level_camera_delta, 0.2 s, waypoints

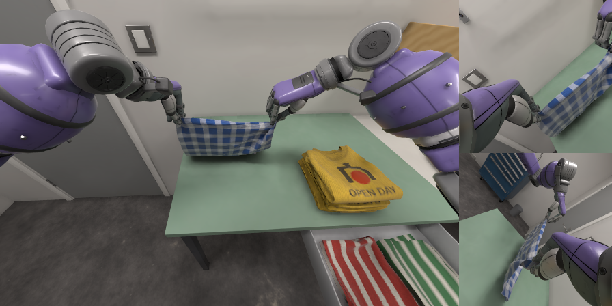R 132 240 375, -12 94 32, -99 -11 -5, 0, tips 15 47 123, 21 54 127, 3 45 125, -12 47 122. L -136 227 355, 3 99 15, -16 16 -98, 0, tips 15 -45 124, 22 -52 126, 4 -47 125, -13 -47 122. Base. Head 0 45. Camera 1248, 0 71 71, 100 0 0

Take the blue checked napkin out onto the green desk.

R501512485501500500501t505530482i498475488m502491494r500501500 L500513487500500500501t505467481i496525488m501509495r500499500 B500500500
